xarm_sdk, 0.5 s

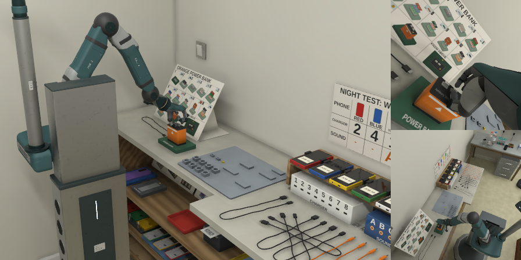R 49 -505 99, -5 -19 -98, 1 -98 19, 7, tips 18 32 106, 18 62 108, 6 45 69. Base. Camera -1799 601 960, 78 -50 -38, -54 -84 0
arm.set_servo_cartesian([48.8, -505.1, 98.7, 169.3, 2.9, -0.1])
arm.set_gripper_position(58)
arm.move_thumb(17.6, 31.8, 106.2)
arm.move_index(18.0, 62.0, 107.8)
arm.move_middle(6.4, 44.7, 69.2)
base.move(0.0, 0.0, 0.0)

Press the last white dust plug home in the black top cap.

arm.set_servo_cartesian([48.8, -504.6, 110.5, 169.3, 3.0, -0.2])
arm.set_gripper_position(55)
arm.move_thumb(17.6, 32.1, 105.8)
arm.move_index(18.0, 62.1, 107.7)
arm.move_middle(6.5, 43.5, 74.6)
base.move(0.2, 0.0, 0.0)
